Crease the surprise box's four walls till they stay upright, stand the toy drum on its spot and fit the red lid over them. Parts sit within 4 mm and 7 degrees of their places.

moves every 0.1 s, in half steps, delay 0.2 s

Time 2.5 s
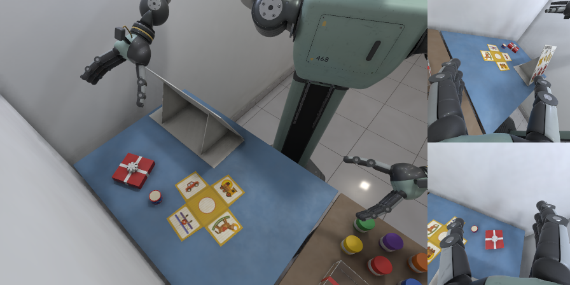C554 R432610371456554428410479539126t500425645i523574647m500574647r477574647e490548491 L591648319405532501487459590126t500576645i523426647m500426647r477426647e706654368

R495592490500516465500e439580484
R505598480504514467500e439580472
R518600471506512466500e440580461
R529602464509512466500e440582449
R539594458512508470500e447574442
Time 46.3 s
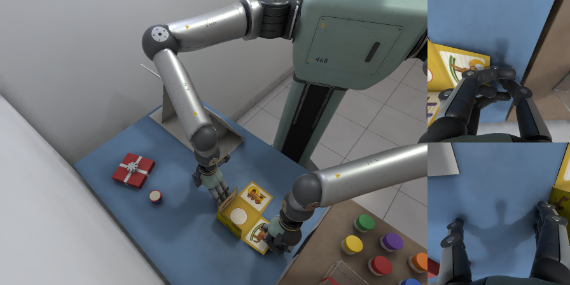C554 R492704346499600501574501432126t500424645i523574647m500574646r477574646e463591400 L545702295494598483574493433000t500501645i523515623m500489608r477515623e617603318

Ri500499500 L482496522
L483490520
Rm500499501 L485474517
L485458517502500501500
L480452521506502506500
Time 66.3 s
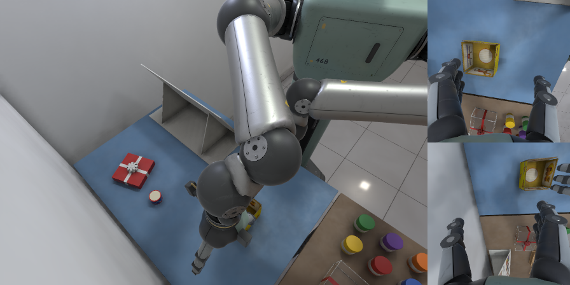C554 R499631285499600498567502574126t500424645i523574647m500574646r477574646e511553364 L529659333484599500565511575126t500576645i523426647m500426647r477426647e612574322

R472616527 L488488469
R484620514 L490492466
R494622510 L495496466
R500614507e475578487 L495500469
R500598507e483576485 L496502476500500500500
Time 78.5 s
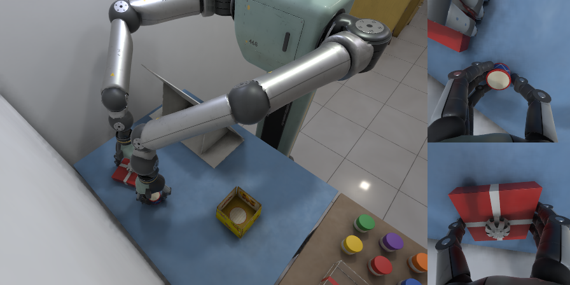C554 R418702367493598481594500467117t500431645i523565647m500565647r477565647e427595446 L442700337490599500599510503040t500530647i523483646m500472649r477484647e519599349

R504484500500498500500 L509486499
R512466497500492500500 L522470486
R523448492501482502500 L540450470
R545438481503468501500 L566430455
R567438471504456500500 L587422451
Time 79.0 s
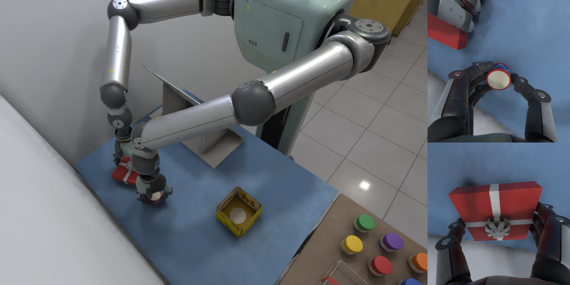C554 R420695366494598480596500473117t500431645i523565647m500565647r477565647e427591447 L446695334490599499599510503040t500530647i523483646m500472649r477484647e524593341

R579444468504448500500 L598424453500498500500e588436419
R583452466503444501500 L606432458e595440430
R582462469500442500500 L613442468502498499500e600452438
R579468468499442498500 L620454475502498499500e609462444
R584472465499442498500 L627466483502498499500e613474451
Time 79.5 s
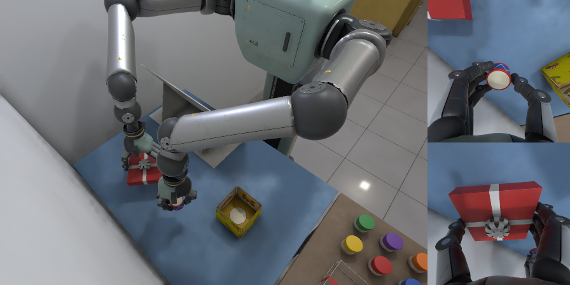C554 R440682357504598482598500522117t500431645i523565647m500565647r477565647e431582439 L473676322489599499599511505040t500530647i523483646m500472649r477484647e550576319

R588474463497444499500 L631478489e614484460
R590480463496448498500 L630494499501498497500e611494469
R587484465496454498500 L623508507e600504478
R573494472496466498500 L597518511499498498500e578512485
R552504481496478498500 L564522511500498500500e550514492
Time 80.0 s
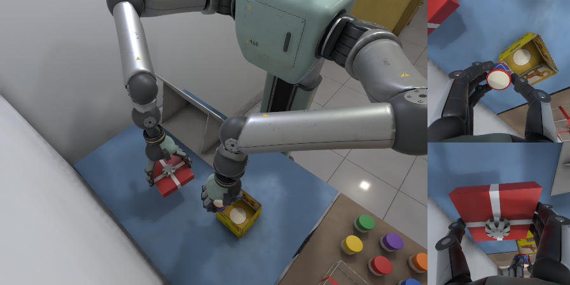C554 R464676347514598484574500567117t500431645i523565647m500565647r477565647e438577426 L507672320489599499599511506040t500530647i523483646m500472649r477484647e583572309

R523506492 L529516508
hold
L499498503
R500498504
L502498503
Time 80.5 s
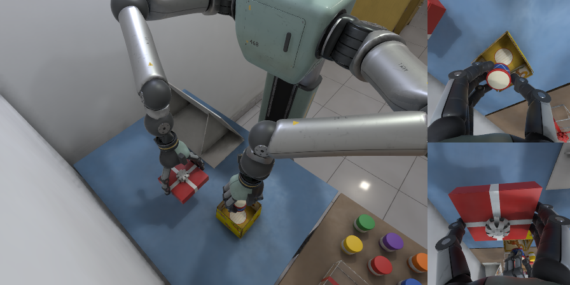C554 R471677344517597484568501574117t500431645i523565647m500565647r477565647e441577423 L516676321489599499599511507040t500530647i523483646m500472649r477484647e590574307

hold
R499498503
hold
hold
Ri500494501 L499498503
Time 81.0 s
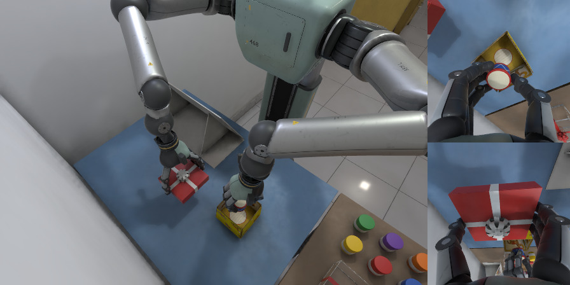C554 R471677344517597484568501574117t500431645i523565647m500565647r477565647e441577423 L516676321489599499599511507040t500530647i523483646m500472649r477484647e590574307

R500498504
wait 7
L499498503
hold
hold
L502516503
L503538505
L503558505
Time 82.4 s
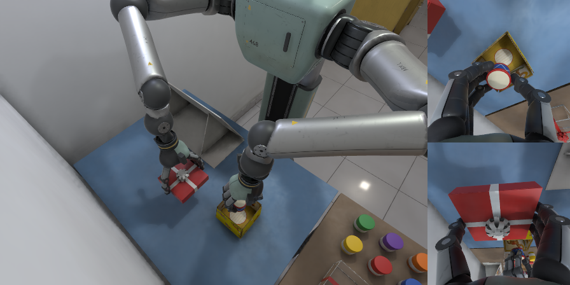C554 R471677344517597484568501574117t500431645i523565647m500565647r477565647e441577423 L516677321489599499599511507040t500530647i523483646m500472649r477484647e589574307

L502570503
L502570503e479536497
L501562502
L501546502
L501530502
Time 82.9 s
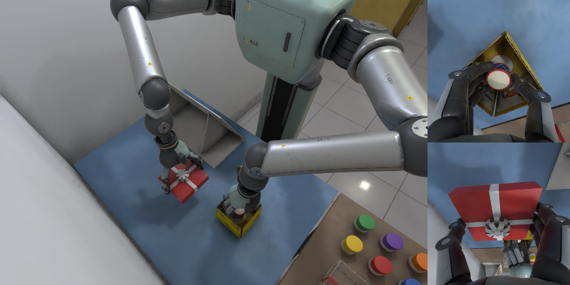C554 R471677344517597484568501574117t500431645i523565647m500565647r477565647e441577423 L516695321490599500599510507040t500530647i523483646m500472649r477484647e585584306

L500518504
L499508503
hold
hold
Lt500507500i500496500m500498500r500496500
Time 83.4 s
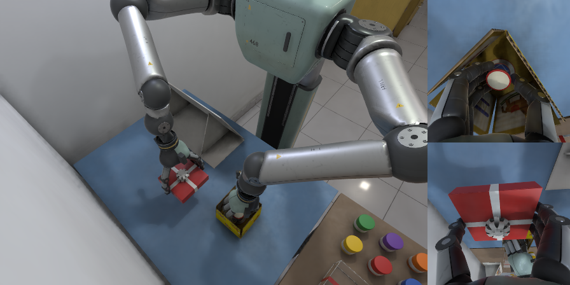C554 R471677344517597484568501574117t500431645i523565647m500565647r477565647e441577423 L516700321489599499599511507040t500530647i523483646m500472649r477484647e584587306

Li500497499m500496500
Lt500507499m500495500r500497499
L501500502t500506499i500498500m500497500r500498500
Lt500501499i500498501m500499499
Lt500498499i500499501
Lt500496499r500499500
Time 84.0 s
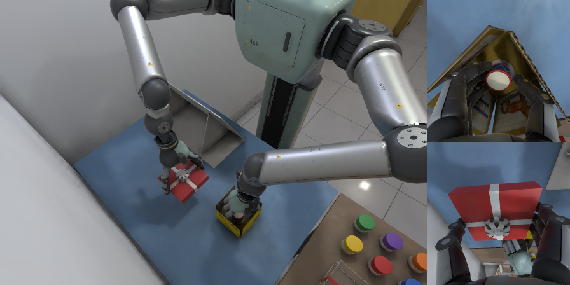C554 R471677344517597484568501574117t500431645i523565647m500565647r477565647e441577423 L516701321489599499599511507052t500538646i523480646m500468649r477480646e584587306

Lt500496499m500500499
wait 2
L499482503m500500499
L499462503
L499434503
L499412503e517448504
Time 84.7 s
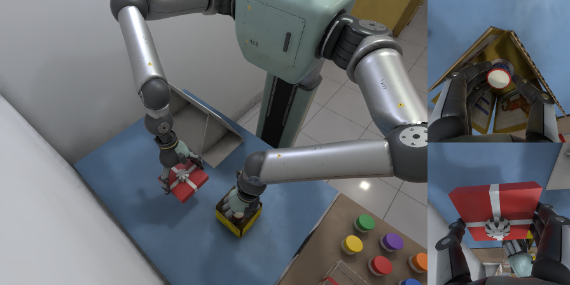C554 R471677344517597484568501574117t500431645i523565647m500565647r477565647e441577423 L516697321489599499599511507047t500533645i523479646m500469647r477479647e585586306

L502408503
L500422504
L499454503
hold
L501498502
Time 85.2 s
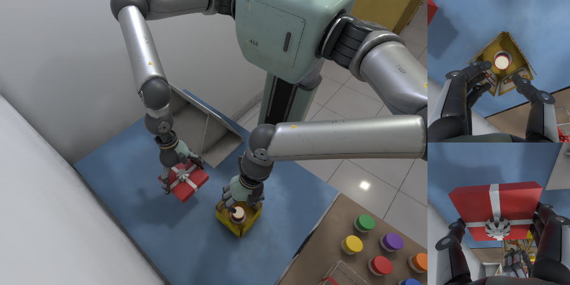C554 R471677344517597484568501574117t500431645i523565647m500565647r477565647e441577423 L516677321489599499599511507047t500533645i523479646m500469646r477479647e590575307

hold
R504498500 L503496501t500498499i500491500m500502500r500491500
R521494484 L519484493496500500500t500501499i500488500m500498500r500488500
R541490467500500496500 L542472480491500501500t500505500i500486500m500494500r500486500
R562486453501500490500t500512502m500492501 L570476465484500501500t500509500i500487500m500491500r500487500e563488505
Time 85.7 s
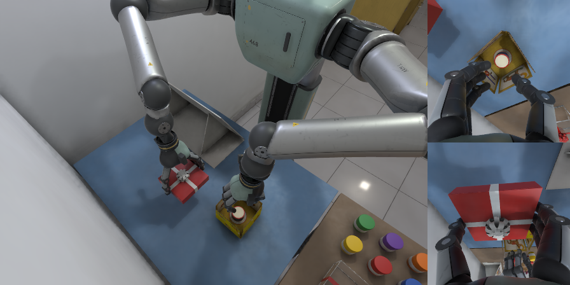C554 R473676342517597484568501574117t500431645i523565647m500565647r477565647e442578421 L518675320489599498599511507045t500532645i523473646m500469646r477473647e592574307

R576482444500500486500 L590490452478498500500t500512500i500487500m500489500r500487500e584500505
R583482444499500484500 L597502447475498502500t500513500i500487500m500488500r500488500e592512510
R587480447501500483500 L598508449472498501500t500513500i500488500m500488500r500488500
R590480459501500483500 L597510452472498501500t500513500i500488500m500488500r500488500
R590482470499500484500 L594514454477500501500t500513500i500488500m500488500r500488500e607554529
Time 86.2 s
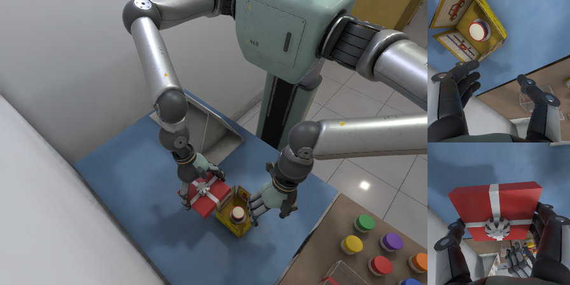C554 R493672327529594485567491574117t500430645i523565647m500564646r477564647e454581408 L541674307488597478599514506075t500547645i523454646m500454647r477454647e616575310

R574494486500500488500 L578514462483500499500t500509500i500492500e592552532
R551508498500500493500 L556510473488498500500e562538527
R521508503 L525502487e528516513
R505502504498500497500 L506500498497500499500e504500502
R498498504 Le496498498
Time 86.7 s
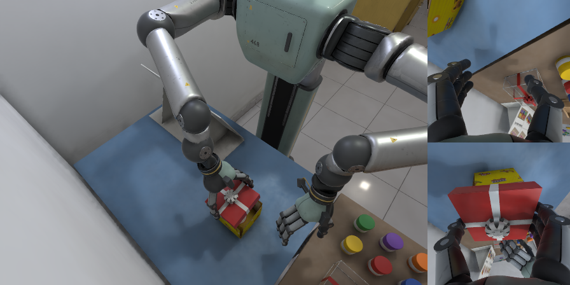C554 R510672323538591485566485574117t500430645i523565647m500564646r477564647e460584403 L559677297486593465599516505098t500558645i523443647m500443647r477443647e638586317

hold
hold
hold
hold
hold
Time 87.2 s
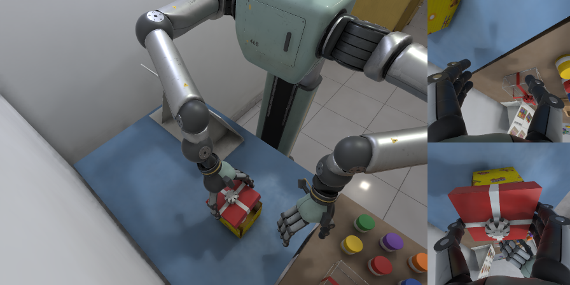C554 R510672323539591485566484574117t500430645i523565647m500564646r477564647e459585403 L559677297487593465599516504099t500559645i523443647m500442647r477443647e638586317

hold
hold
R499498503
R498498504
hold
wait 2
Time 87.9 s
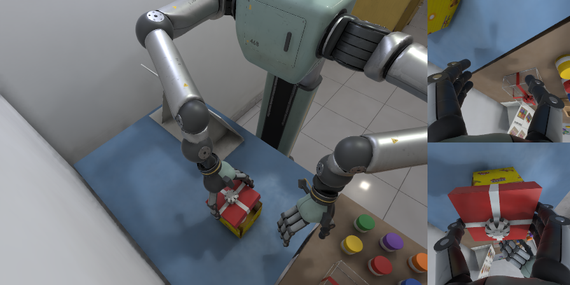C554 R510672323539591485566484574117t500430645i523565647m500564646r477564647e459585403 L559677297487593465599516504099t500559645i523443647m500442647r477443647e638586317

R504524500501498502500 Lt500503500i500497500m500497500r500497500
R509546496503498501500 Lt500507500i500493500m500494500r500493500
R518538498 Lt500510500i500490500m500491500r500490500
R521518503 Lt500510500i500490500m500490500r500489500
R524506508499500506500 Lt500511500i500492501m500489500r500490500
R527502509499500513500 Li500493500
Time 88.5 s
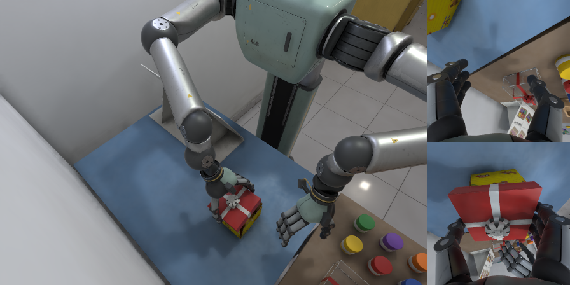C554 R513679322539591487565483574117t500430645i523565647m500564646r477564647e463589401 L559677297487593465599516504113t500566645i523435647m500435647r477434647e638586317

R522506505498500523500 Lr500497500
R515514505498500527500
R507518503499500524500
R501522502499500520500
R497522502499500513500t500513503i500495501m500493502r500493501e527498487
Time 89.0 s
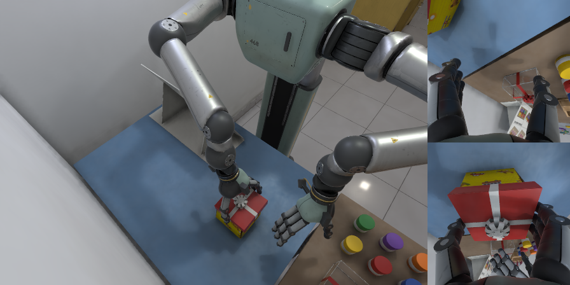C554 R518682323523596486567495574117t500430645i523565647m500564646r477564647e471587396 L559677297487593465599516504126t500575645i523426647m500426647r477426647e638586317

R495522503e515508493
Re505508497
R498504504
hold
hold
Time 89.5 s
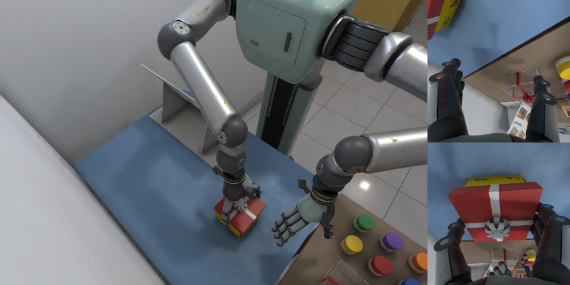C554 R517687322515598485567501574117t500431645i523565647m500565647r477565646e474587395 L559677297487593465599516504126t500576645i523426647m500426647r477426647e638586317

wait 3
L498496501
hold
L498498501
hold
hold
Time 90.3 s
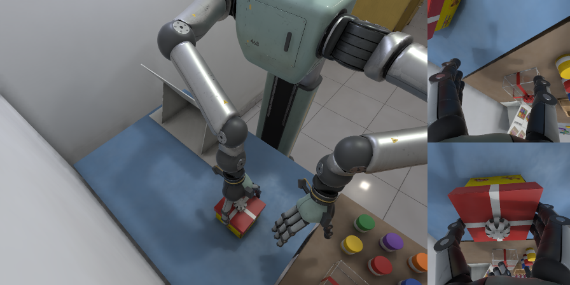C554 R517687322515598485567501574117t500431645i523565647m500565647r477565646e474587395 L559677296487593465599516504126t500576645i523426647m500426647r477426647e637586317

hold
R498504501
hold
R497504502
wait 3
Rt500506502i500497501m500496501r500496501
R498502501t500499500i500500501m500500501r500500501
Ri500501500m500501500r500501500
hold
Rt500499500i500501500m500501500r500501500
Ri500501500m500501500r500501500
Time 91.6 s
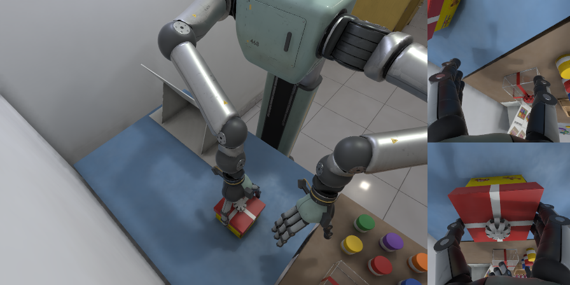C554 R517687322515598486567501574120t500429644i523567647m500567647r477566646e474587395 L559677296487593465599516504126t500576645i523426647m500426647r477426647e637586317

Rt500495500i500505500m500505500r500505500
Rt500495500i500506500m500507500r500507500
hold
Rm500502500
Rt500500501
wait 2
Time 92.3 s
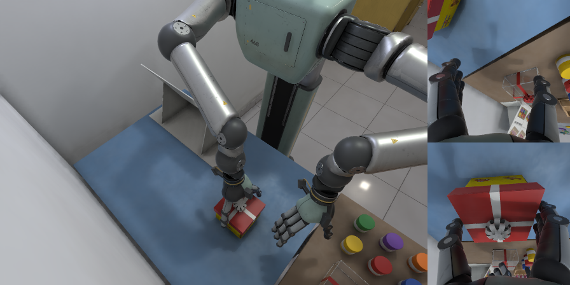C554 R517687322515598485567501574126t500423644i523574646m500574646r477574646e474587395 L559677296487593465599516504126t500576645i523426647m500426647r477426647e637586317

Rt500501500
hold
R499496503
R500490504
R500478504
R499464503
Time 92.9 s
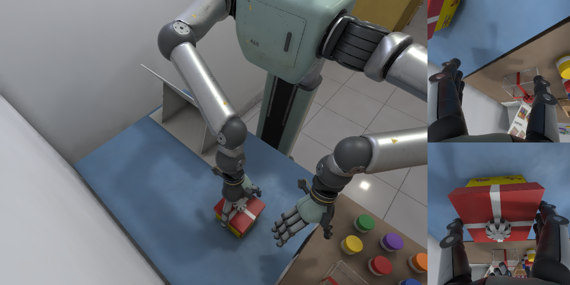C554 R517687322515598485567501574126t500424645i523574647m500574646r477574646e474587395 L559677296487593465599516504126t500576645i523426647m500426647r477426647e637586317

R499452503
R498440504498500501500
R496432505497502502500
R475428506493502507500
R445426507487502513500
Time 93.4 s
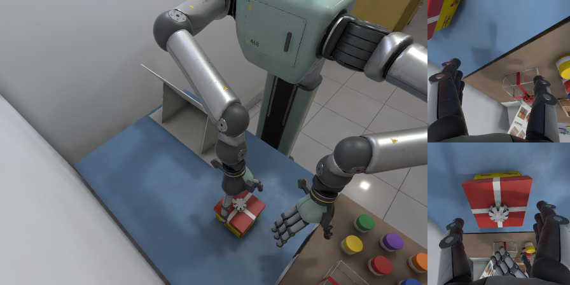C554 R516673322514598484567502574126t500424645i523574647m500574646r477574646e472579397 L559677296487593465599516504126t500576645i523426647m500426647r477426647e637586317

R417448515482502516500
R400484529478502517500e431472552
R397516543478502517500
R399534553479504518500
R407546559479504518500
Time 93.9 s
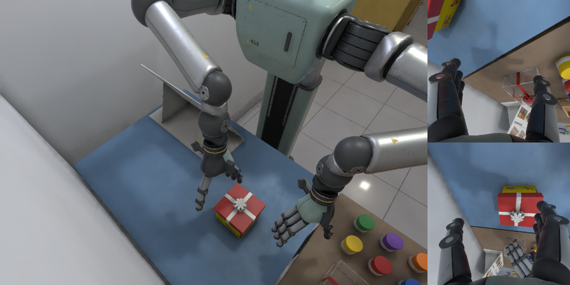C554 R493664327500594467567525570126t500424645i523574647m500574646r477574646e456569409 L559677297487593465599516504126t500576645i523426647m500426647r477426647e637586317

R417550563480502517500
R429544560485502514500
R446536549491502508500e463516543
R467524533495500503500
R485508514497500502500
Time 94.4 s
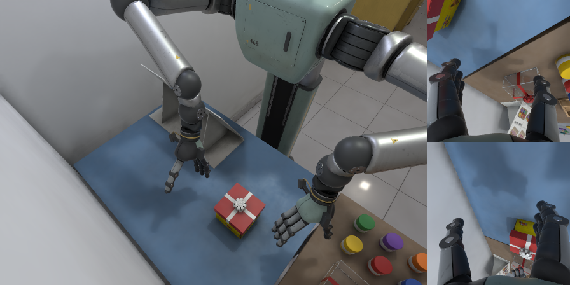C554 R472677342486587453564544563126t500424645i523574647m500574646r477574646e440574425 L559677297487593465599516504126t500576645i523426647m500426647r477426647e638586317

R498500504
hold
hold
hold
hold
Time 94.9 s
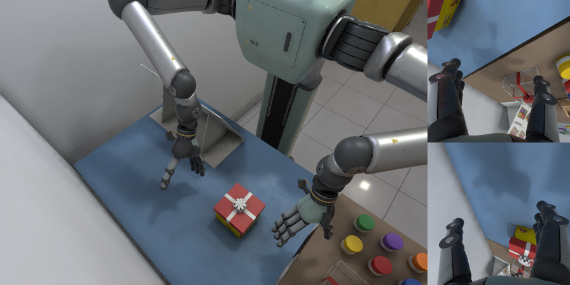C554 R470678344485586452563546563126t500424645i523574647m500574646r477574646e439575426 L559677296487593465599516504126t500576645i523426647m500426647r477426647e638586317

hold
hold
hold
hold
hold
hold
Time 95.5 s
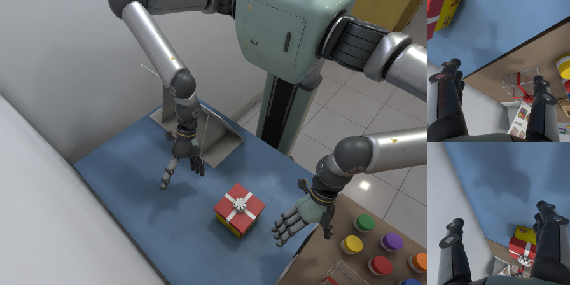C554 R470678344485586452563546563126t500424645i523574647m500574646r477574646e439575426 L559677296487593465599516504126t500576645i523426647m500426647r477426647e638586317

hold
hold
hold
hold
hold
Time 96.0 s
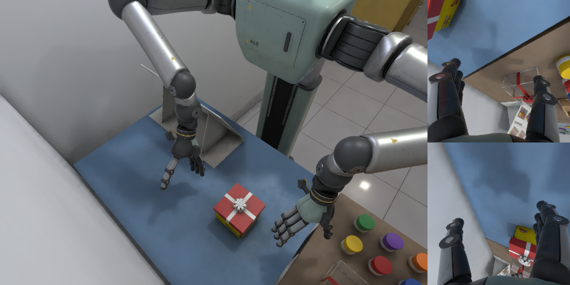C554 R470678344485586452563546563126t500424645i523574647m500574646r477574646e439575426 L559677296487593465599516504126t500576645i523426647m500426647r477426647e638586317

done
